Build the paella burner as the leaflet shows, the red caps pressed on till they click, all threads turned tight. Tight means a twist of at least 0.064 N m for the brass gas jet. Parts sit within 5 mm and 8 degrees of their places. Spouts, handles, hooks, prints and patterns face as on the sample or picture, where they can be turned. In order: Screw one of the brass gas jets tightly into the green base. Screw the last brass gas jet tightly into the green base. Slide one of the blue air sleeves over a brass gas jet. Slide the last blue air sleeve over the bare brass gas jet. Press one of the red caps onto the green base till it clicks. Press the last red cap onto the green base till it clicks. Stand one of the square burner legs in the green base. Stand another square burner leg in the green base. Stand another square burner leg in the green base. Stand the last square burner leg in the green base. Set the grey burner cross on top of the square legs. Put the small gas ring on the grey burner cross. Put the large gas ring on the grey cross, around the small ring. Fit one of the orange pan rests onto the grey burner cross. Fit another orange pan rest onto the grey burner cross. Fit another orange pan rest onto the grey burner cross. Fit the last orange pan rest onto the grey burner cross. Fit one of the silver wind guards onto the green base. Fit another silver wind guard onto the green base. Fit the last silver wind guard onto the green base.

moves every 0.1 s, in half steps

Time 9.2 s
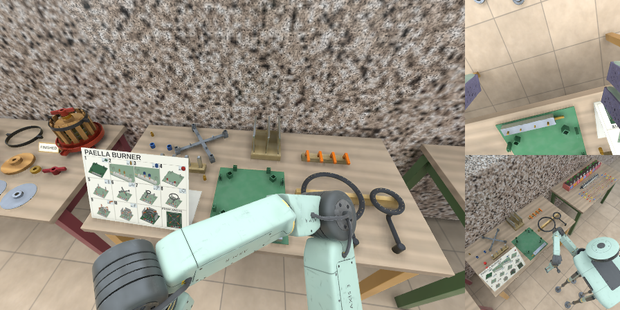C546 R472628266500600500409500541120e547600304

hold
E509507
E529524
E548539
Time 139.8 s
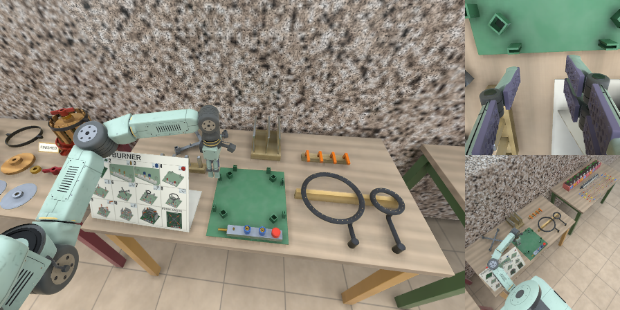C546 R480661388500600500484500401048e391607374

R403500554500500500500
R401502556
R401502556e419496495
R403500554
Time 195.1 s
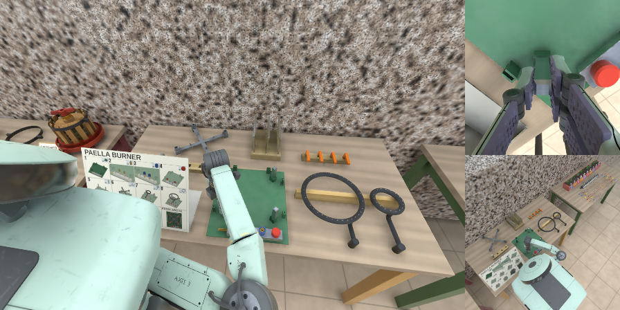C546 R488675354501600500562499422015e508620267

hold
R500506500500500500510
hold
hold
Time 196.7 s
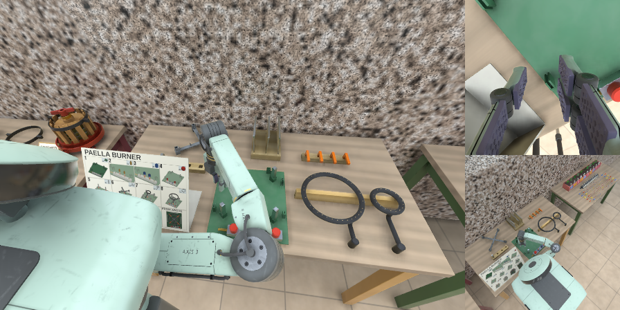C546 R484664376500600499574499433034e513612292

R445500593502478500500
R431500585502478500500e498498609
R422500578502478500500
R415502571502478502500
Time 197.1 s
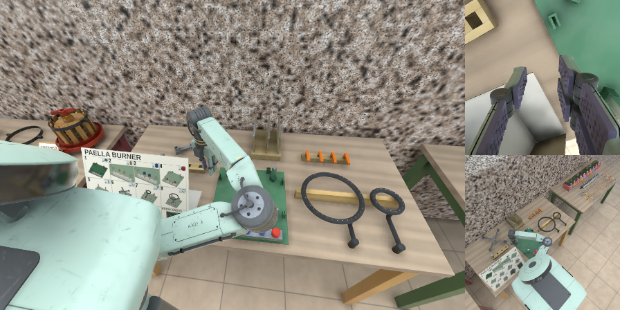C546 R470664394500600499584499446034e512610316

R412500563502478502500
R407500558502478500500
R403500555502478500500
R400500551500478500500
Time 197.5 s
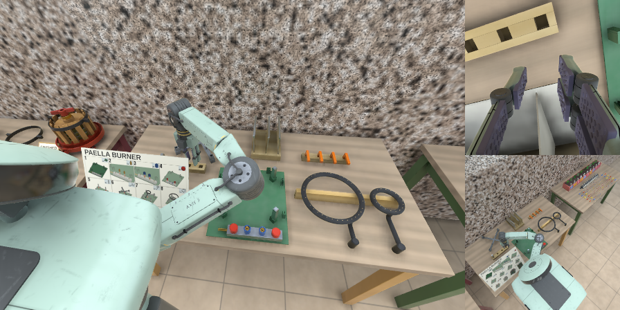C546 R451664407501600499592499460034e506608337

R402500547500478502500
R399500545502478502500
R399500545502478502500
R403500542500480500500
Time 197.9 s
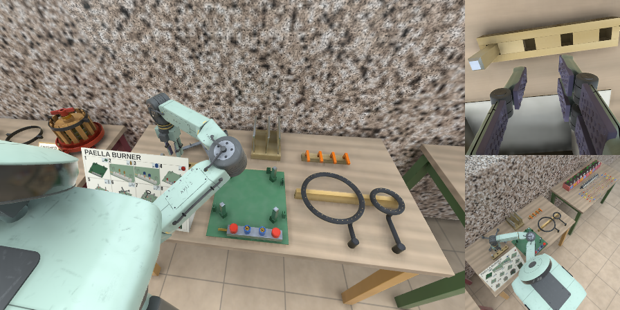C546 R430664417500600499597500476034e495607355

R413500539500482500500
R434500530502486502500
R456500520502490502500
R475500512
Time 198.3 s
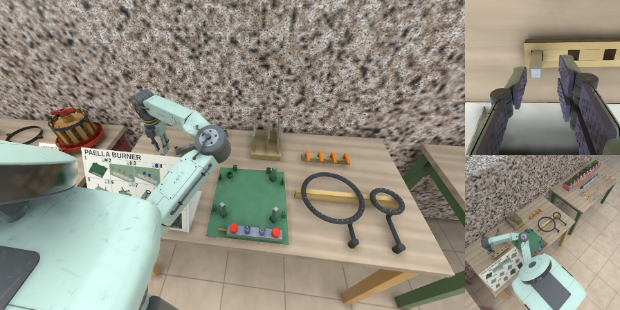C546 R415664423500600499599500486034e484608367

hold
hold
hold
hold
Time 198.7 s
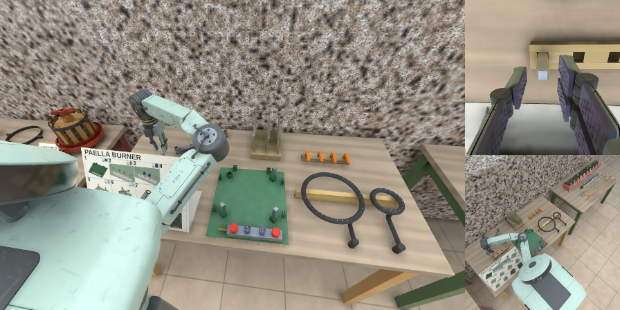C546 R413664424500600499599500487034e483608368

R501510492500498500500
R500524484e512516498
R500542486
R499552494
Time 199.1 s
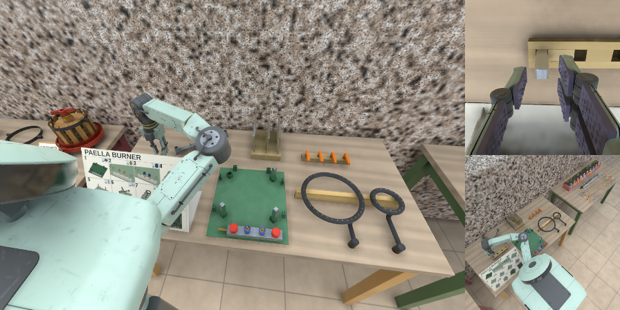C546 R413669422500600499599500488034e485610367

R500542500
R498524500500500500466
R498512500
R500508500
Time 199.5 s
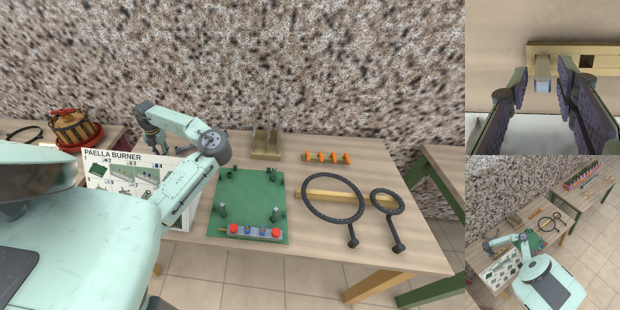C546 R413675422500600499599500488028e486613368

hold
hold
hold
hold
